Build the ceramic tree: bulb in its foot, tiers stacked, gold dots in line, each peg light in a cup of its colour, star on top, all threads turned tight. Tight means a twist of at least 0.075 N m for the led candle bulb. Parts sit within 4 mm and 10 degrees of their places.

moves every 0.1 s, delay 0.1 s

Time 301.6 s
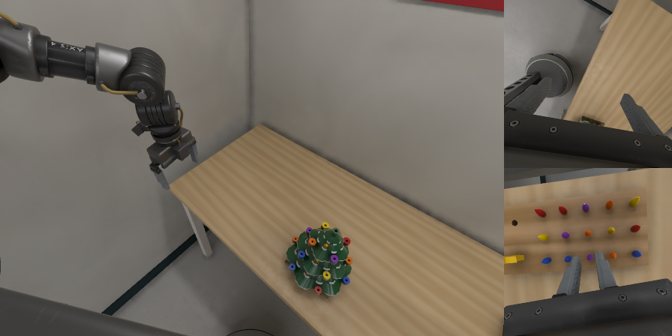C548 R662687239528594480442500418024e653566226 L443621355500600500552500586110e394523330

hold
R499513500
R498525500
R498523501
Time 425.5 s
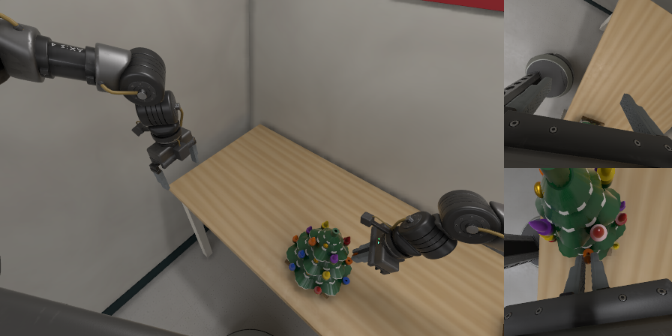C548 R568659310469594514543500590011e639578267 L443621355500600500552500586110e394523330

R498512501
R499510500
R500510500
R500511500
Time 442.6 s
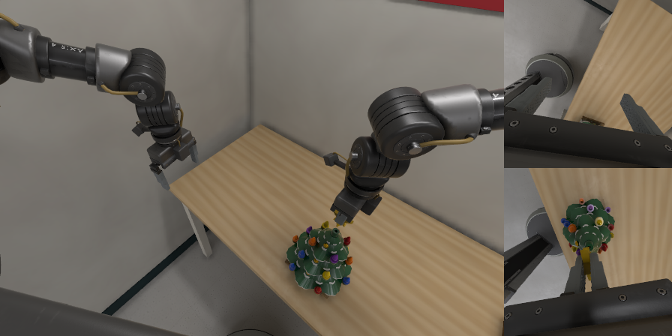C548 R550624318500600500570500571009e603528304 L443621355500600500552500586110e394523330

R503513500
R501510500
R499509499
R499508499
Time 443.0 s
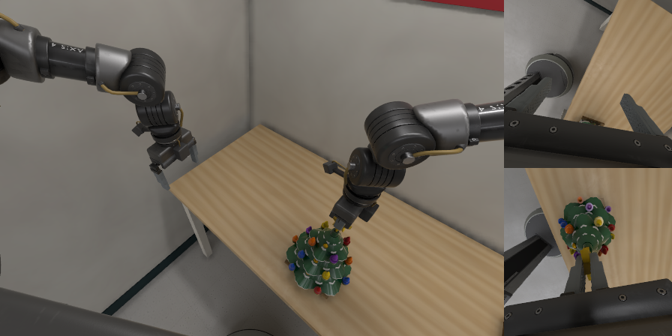C548 R551629318500600500570500571009e603532305 L443621355500600500552500586110e394523330

R500507500
hold
hold
hold
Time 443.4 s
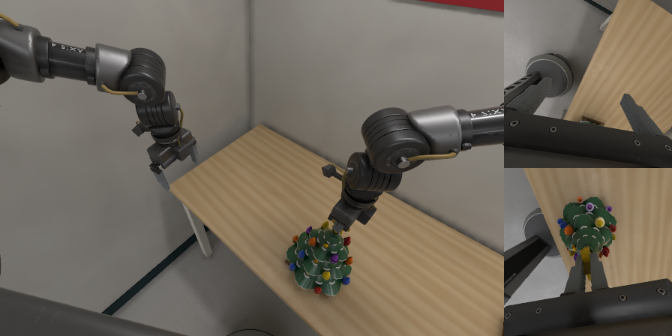C548 R551631318500600500570500571009e603533305 L443621355500600500552500586110e394523330

hold
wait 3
R501500500
hold
hold
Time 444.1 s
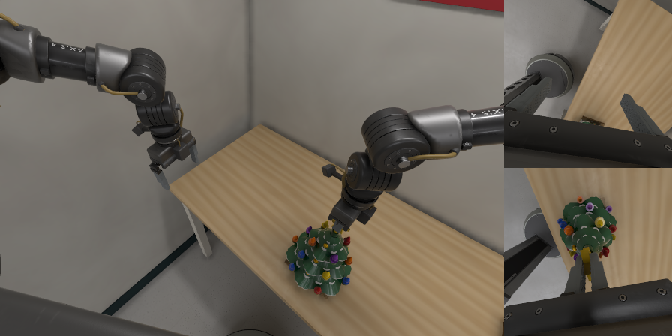C548 R551631318500600500570500571009e603533305 L443621355500600500552500586110e394523330

hold
R500500500500500500522
hold
hold
hold
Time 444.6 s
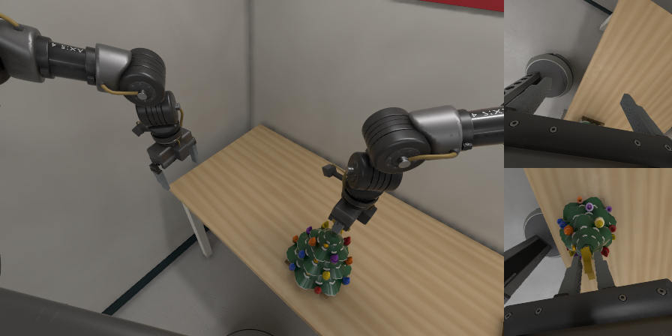C548 R551631318500600500570500571032e603533305 L443621355500600500552500586110e394523330

hold
hold
R500489500
R500470500e501474493
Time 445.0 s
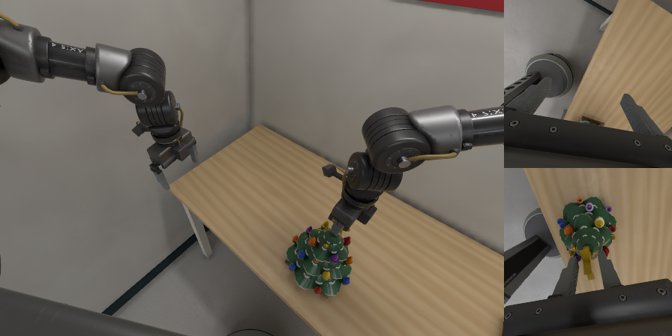C548 R551629318500600500570500571031e603532305 L443621355500600500552500586110e394523330

R503465497
R508477491
R515489484
R524493478
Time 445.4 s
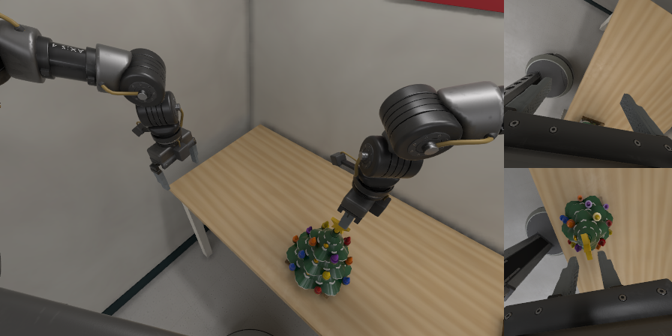C548 R555618315500600501570499571031e608524300 L443621355500600500552500586110e394524331

R530497473500500500503
R534500470
R532501473
R525502479
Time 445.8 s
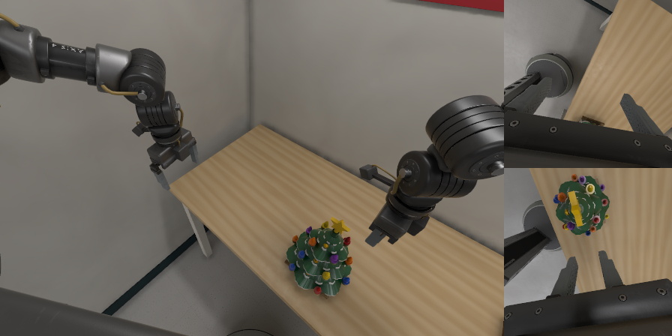C548 R567618303500600501570499571034e621524289 L443621355500600500552500586110e394524330

R515502488
R505501495
R500500500
hold
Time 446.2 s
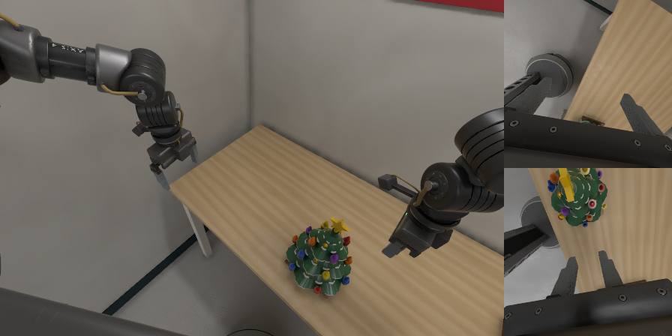C548 R572618300500600501570499571034e625525286 L443621355500600500552500586110e394524330

hold
hold
hold
hold
